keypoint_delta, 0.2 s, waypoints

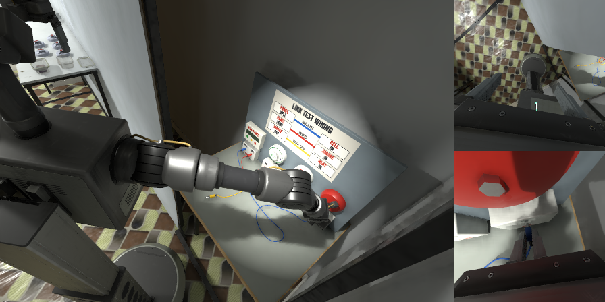R 503 919 466, 39 87 29, 61 0 -79, 13. L -529 303 690, 0 100 0, 99 0 -13, 110. Base. Camera 1842, 6 72 69, 100 -9 0

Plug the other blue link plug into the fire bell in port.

R512500508510498491495499512 L504500502499501500499500500
